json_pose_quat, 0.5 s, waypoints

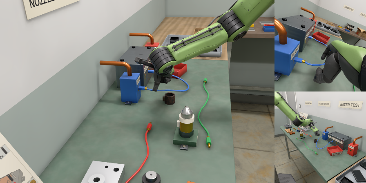R 287 -558 935, 1 -29 -96, -84 -52 15, 18, tips 17 24 107, 17 70 107, 6 44 74, -10 40 66. Base. Camera 896 228 1417, -48 -75 -45, -83 56 -5
{"arm": {"position": [0.287, -0.558, 0.935], "rotation": [0.128, 0.868, -0.474, 0.075], "gripper": 0.018, "thumb": [0.017, 0.024, 0.107], "index": [0.017, 0.070, 0.107], "middle": [0.006, 0.044, 0.074], "ring": [-0.010, 0.040, 0.066]}, "base": [0.000, 0.000, 0.000]}

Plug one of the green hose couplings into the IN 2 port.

{"arm": {"position": [0.287, -0.559, 0.935], "middle": [0.006, 0.044, 0.075], "ring": [-0.010, 0.040, 0.065]}, "base": [0.021, -0.001, -0.110]}
